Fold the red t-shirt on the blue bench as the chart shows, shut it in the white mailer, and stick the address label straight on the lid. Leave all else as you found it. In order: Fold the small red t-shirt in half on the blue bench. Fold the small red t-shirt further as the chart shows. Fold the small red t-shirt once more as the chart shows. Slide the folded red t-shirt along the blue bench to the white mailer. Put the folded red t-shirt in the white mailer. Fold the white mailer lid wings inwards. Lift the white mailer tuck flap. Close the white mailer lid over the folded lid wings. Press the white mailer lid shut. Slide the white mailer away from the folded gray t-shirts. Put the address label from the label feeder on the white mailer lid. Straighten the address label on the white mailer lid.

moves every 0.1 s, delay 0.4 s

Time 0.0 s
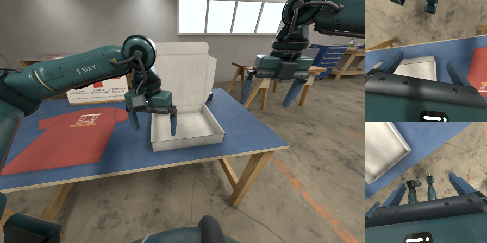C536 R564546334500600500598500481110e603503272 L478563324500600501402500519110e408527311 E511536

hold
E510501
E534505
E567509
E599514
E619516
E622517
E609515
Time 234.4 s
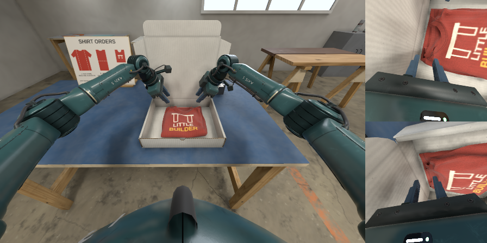C542 R521584387459586531500533406034e581551307 L481583387541586531500533406035e420550308 E500542

R505488489 L495488490499500500500
R504489489 L495489490
R503491490499500500500 L496490490
R503493492 L497492492499501500500
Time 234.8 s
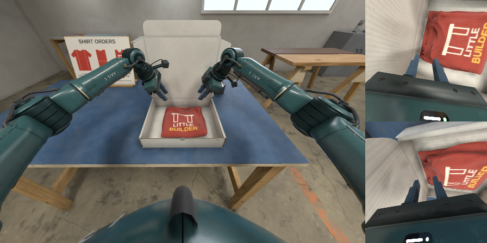C542 R523578384459586530500532405034e585549307 L479577384541586530500532405035e417548308 E500542

R503494494 L497495494
L499497497
R500499499 L499499499
hold
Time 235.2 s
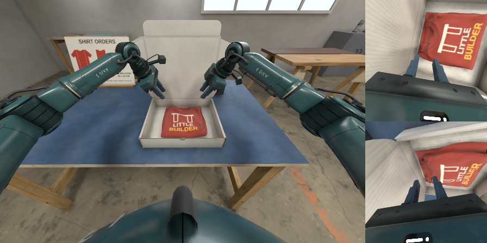C542 R525574379459587529500531405034e589548305 L477573379541587529500532405035e413547306 E500542

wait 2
R505491500501500499500 L495490500501499500500
R510480501502500499503 L490479501502499500500
R515469501503500499500 L485469501503500501500
R519463501504500499500 L482464502504500502503
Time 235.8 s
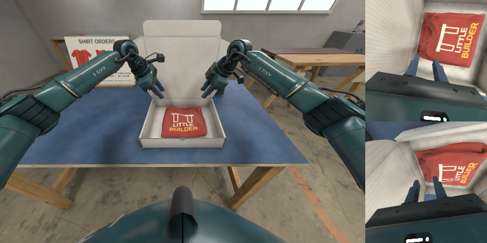C542 R525573378459587529500531405034e590547305 L477571378541587528500531405035e411546306 E500542

R521459502505501499500 L479458503505499502500
R521457502506501498500 L479456504506499501500
R520457504506501498500 L479457505506499502500
R519459504506501498503 L480460506506499502500
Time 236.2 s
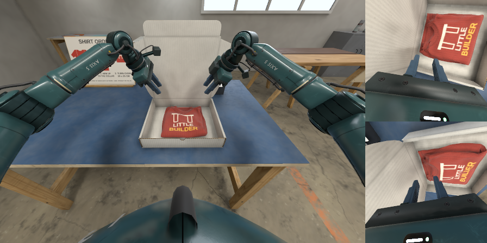C542 R529565378460587531500534406037e592544304 L473564378540586531500533406035e410543305 E500542

R518462504505501498500 L482462508506499502500
R517464505505500498500 L483464508505499502503
R515466508505500499500 L485465510505499502500
R513469511504501499503 L487468514504499501504
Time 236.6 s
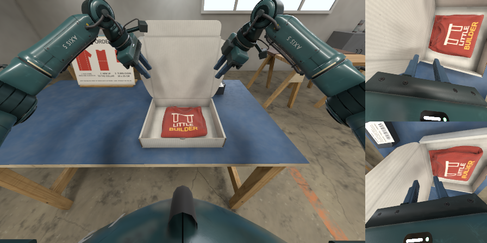C542 R538547379463584539500541409037e595535303 L464546380538584538500541409038e407534304 E500542

R511473520 L490473522
R509477528 L491478528
R506484527 L494485527
R504489522 L496489522
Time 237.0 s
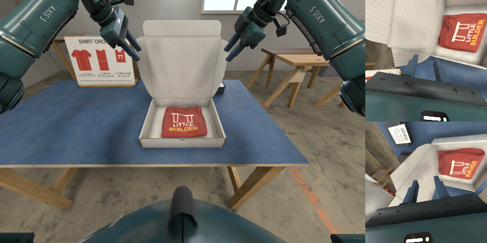C542 R546531382465582545500548412040e594527302 L456530383535582545500548412041e409525303 E500542

R502494513 L498494513
L499498505
L499500502
hold
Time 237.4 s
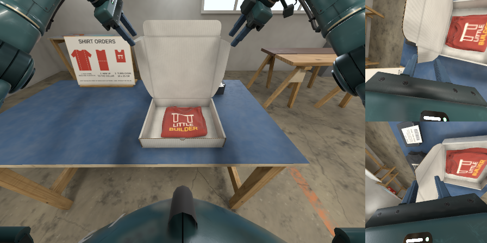C542 R550521391465582546500549413043e582516304 L452520393535581546501549413043e423515305 E500542

hold
R500505503 L501505502
R499510505 L500510504
R498512506 L500512506500500501500
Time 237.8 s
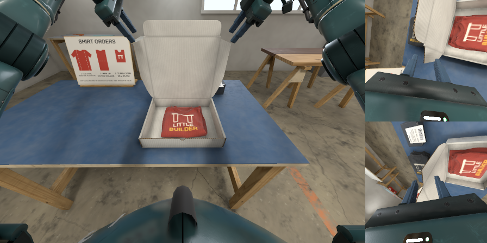C542 R550519395466582546500549413043e575512305 L452518397535581547501549413043e431510306 E500542

R498511506501500500497 L500512506500500501497
R498511506 L501512505
R499512506 L501512505
R498511506 L500512505501500500500
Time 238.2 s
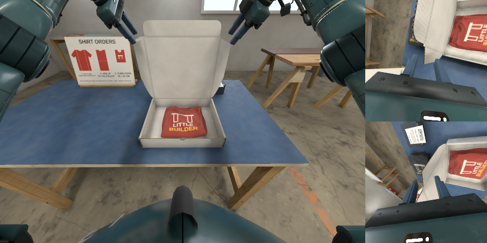C542 R550522396466582546500549413043e575514305 L452520398535581547501550413043e431512306 E500542

R499511505 L500511504
R499507503 L500507503
hold
hold
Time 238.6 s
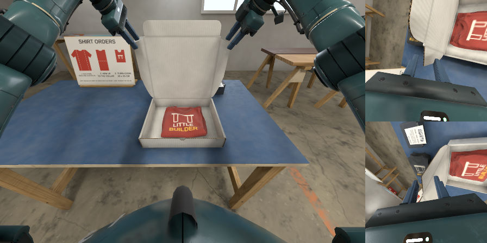C542 R549527398466581547500550413040e575516306 L452525400534582547500550413040e431514307 E500542

hold
R500500497500500500497 L499500497499501500497
R500500494500500500492 L499500493
R501500490499500500500 L500500490499500500495
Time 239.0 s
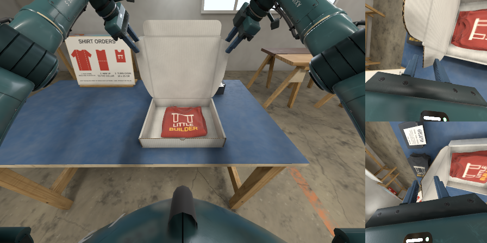C542 R549530400466581547500550413040e575518307 L452528401534581548500550414040e430516308 E500542

R500501487498500500493 L499501487499500500491
R500502485 L499501485498500500493
R500502484498500501495 L499502483497500499492
R500502483497502502500 L500502483497498498500
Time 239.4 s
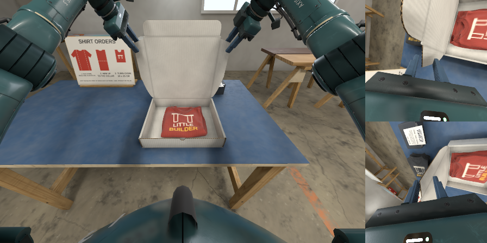C542 R549529398466581547500550414032e577519306 L452528400534582547499550413037e427517307 E500542

R500503483497504502496 L500502483497496498496
R500503482497506503500 L500503482497494497500
R500504482496508504495 L500504482497492496496
R500505482496510505500 L500504483496490495500
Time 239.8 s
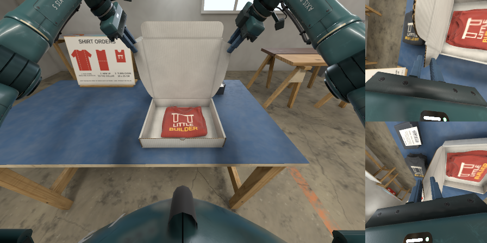C542 R549530392466582546500549413020e585522305 L452529394534583545500548412020e418521306 E500542

R500506483496510505497 L501505483496490495497
R500505485496510505500 L501505485496490495500
R500505487497510505500e510511496 L500504487497490495500
R500504489498511505500e510510495 L500504489498489495500
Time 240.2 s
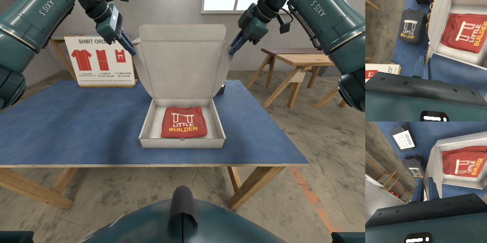C542 R549531385466583545490544411012e593526302 L452530386534583545510544411012e410525303 E500542

R500504491499512505500 L501503491499488495500
R499504492499512505500 L501503492500488495500
R499504492499512505500 L501503492500488495500
R499503492500513505500 L502503491500487495500
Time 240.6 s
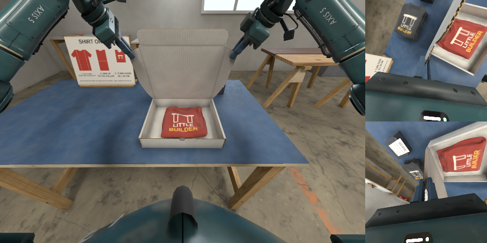C542 R549533378467582546473539412008e599530299 L452532379533583545527538411009e403528300 E500542

R498503492500513505500 L502502492500487495500
R498503492500513505500 L503502493500487494500
R497503493500512505500 L503502493500487494500
R496503494500512506500 L504502493500487495500
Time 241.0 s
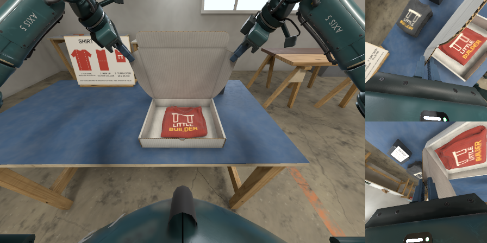C542 R549534374470581551455535418010e603532297 L452533376530581551545535418010e399530298 E500542

R496503495500513506500 L504502494500488495500
R495503495500513505500 L505502496499488495500
R494503496499512505500 L505503497499487495500
R495503497499511505500 L506502497500488495500
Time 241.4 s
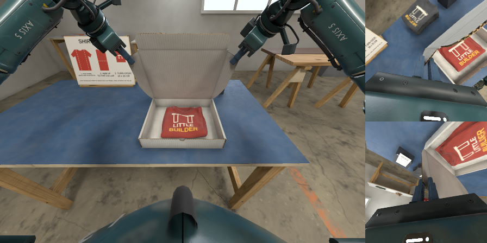C542 R548535371475579557438531429011e606534295 L452534372526579556562531428011e395531295 E500542

R495503498500510504500 L506502498500490496500
R495503499500508503500 L505502499500492496500
R495503500500505503500 L505502500500494497500
R496502501499503502500
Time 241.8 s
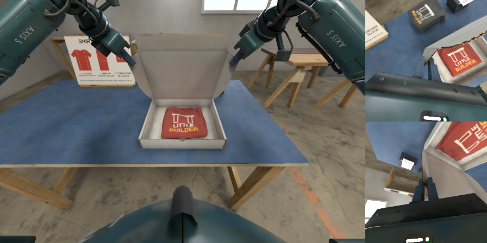C542 R548536369480577561423526442010e607534294 L453535370520577560577525441011e395532295 E500542

R497502501
hold
R497502501500499500500
hold
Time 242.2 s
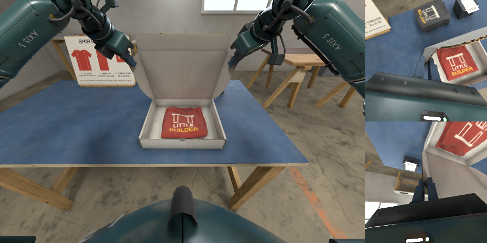C542 R547537368484576564415522453009e606535295 L454536370516576563585521452011e395532295 E500542

R497502500500501501500 L503501501500498499500
R496503498500504502500 L504502499500496497500
R495504497500506504500 L505503498501494496500
R495504496501508505500 L506503497501492496500
R494504496501510505500 L507503497501490495500
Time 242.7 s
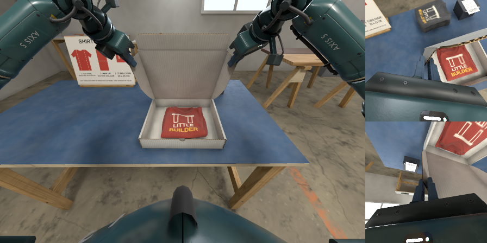C542 R546537368485576563414521454009e606534295 L454536370516576563586521453010e395532295 E500542

R494504496501511505500 L507503496501489494500
R493504496501511506500 L507502496501488494500
R494504496501511506500 L507502496501488494500
R494504496501511506500 L507502497501488494500
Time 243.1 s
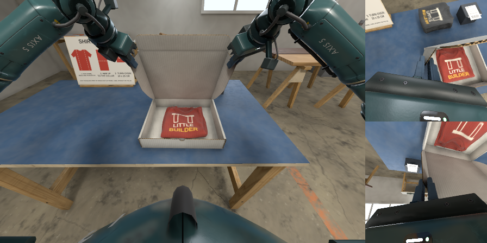C542 R546538367488574566408517464009e606535295 L455537368513574566592517463010e395532295 E500542

R494504496501511506500 L506502497501488494500
R494503497500511506500 L506502497501489494500
R495503497500510505500 L505501497501491495500
L504500499500495497500
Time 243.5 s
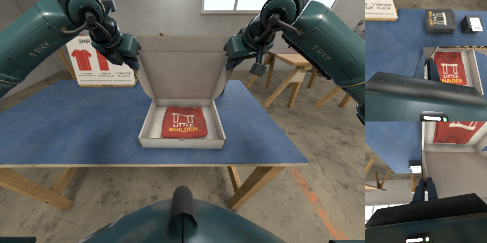C542 R544539365493572569402509481009e605536296 L457538366507572569598509481009e396533296 E500542

R498501500500501501500
hold
R500500500500500500500 L500500500500500500500
hold
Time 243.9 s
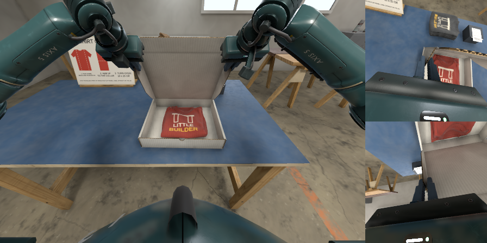C542 R542539363499571571400502496008e603536297 L459538365502571570600501496009e398533298 E500542

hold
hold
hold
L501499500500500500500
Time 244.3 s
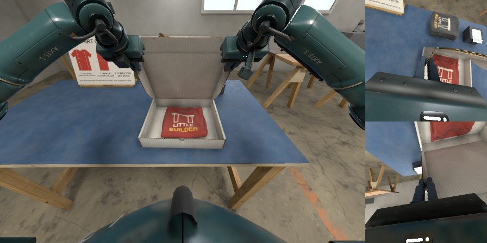C542 R543539363499571571400501497008e603536297 L459538365501571570600501497009e398533298 E500542

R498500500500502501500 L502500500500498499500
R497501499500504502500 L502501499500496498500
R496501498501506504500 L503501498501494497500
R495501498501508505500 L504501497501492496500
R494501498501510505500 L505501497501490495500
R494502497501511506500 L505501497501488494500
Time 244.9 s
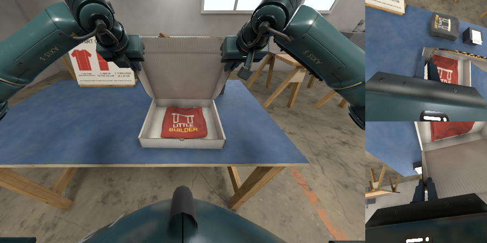C542 R543539363500571571400500500008e603536297 L459538365501571570600500500009e398533298 E500542

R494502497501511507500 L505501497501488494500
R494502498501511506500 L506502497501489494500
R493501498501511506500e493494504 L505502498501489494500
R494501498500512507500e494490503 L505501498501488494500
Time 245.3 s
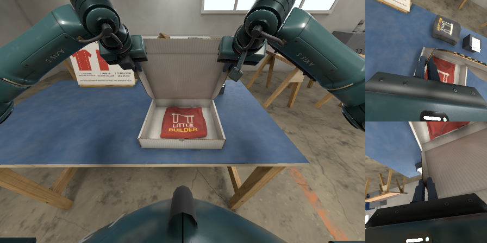C542 R541540362505570572401493513008e601537299 L460539364496570572599493513009e400533299 E500542

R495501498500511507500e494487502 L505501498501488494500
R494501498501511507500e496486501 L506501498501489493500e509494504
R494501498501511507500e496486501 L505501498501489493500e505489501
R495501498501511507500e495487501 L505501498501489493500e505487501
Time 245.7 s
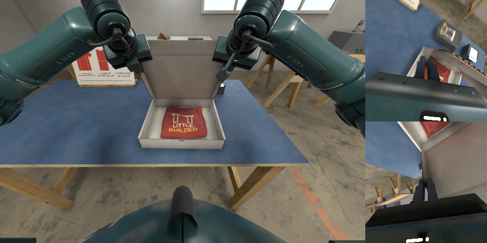C542 R539541361510569572406483530008e598536301 L461539363490569572594483530009e403534301 E500542

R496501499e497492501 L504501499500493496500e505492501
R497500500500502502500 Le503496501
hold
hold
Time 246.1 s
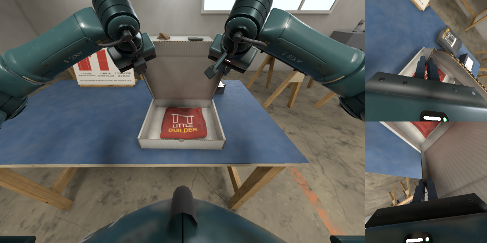C542 R538541360515569570415474545008e596531301 L463540362484569571585473545008e406531303 E500542

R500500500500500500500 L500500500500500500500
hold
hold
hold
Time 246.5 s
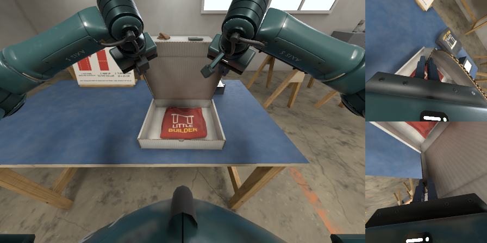C542 R538541360517570570418471549008e596529301 L463540362483569570583471549008e407529303 E500542

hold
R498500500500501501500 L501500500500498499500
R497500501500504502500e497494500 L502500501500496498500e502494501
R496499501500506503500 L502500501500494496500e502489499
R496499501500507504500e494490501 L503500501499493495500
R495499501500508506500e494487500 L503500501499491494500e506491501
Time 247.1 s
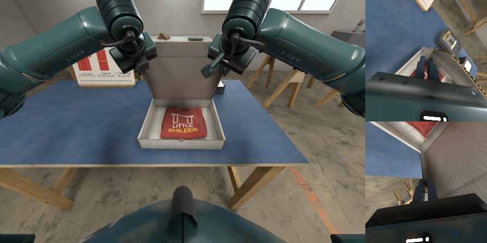C542 R538541360517570570418471549008e596529301 L463540362483569570583471549008e407529303 E500542

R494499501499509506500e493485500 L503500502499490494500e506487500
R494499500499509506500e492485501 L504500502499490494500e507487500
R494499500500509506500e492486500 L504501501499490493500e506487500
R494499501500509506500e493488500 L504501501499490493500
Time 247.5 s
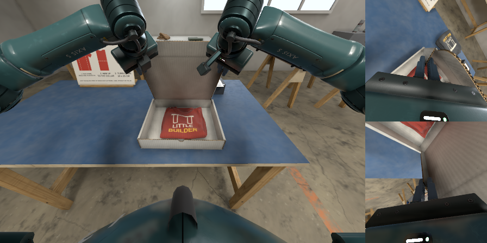C542 R537541361519570569423467555008e594526301 L464539362481570569577467555009e408526303 E500542

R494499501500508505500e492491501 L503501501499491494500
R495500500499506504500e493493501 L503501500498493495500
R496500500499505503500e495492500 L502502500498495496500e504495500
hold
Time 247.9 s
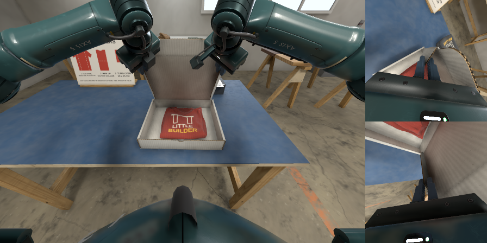C542 R536541361522572566435461565009e592520301 L465539363477571566565461565010e410521303 E500542

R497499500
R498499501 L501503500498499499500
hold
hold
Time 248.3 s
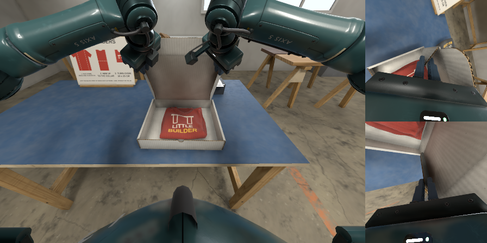C542 R534541361525573563445457571009e589517301 L466539363475572564556456570010e412519303 E500542

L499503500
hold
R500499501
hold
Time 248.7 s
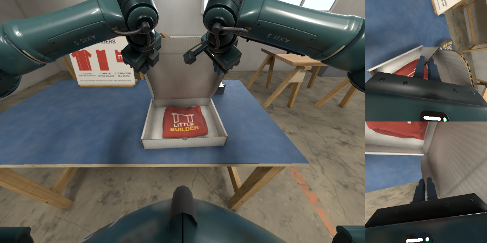C542 R534541361525574563445457572007e589516301 L466539363476572564555456571011e412519303 E500542

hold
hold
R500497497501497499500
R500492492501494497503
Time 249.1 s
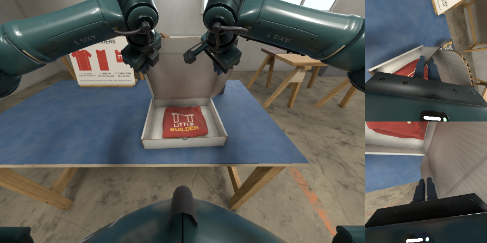C542 R534540361525574563445457572007e589516301 L466539363475573564555456571011e412519303 E500542

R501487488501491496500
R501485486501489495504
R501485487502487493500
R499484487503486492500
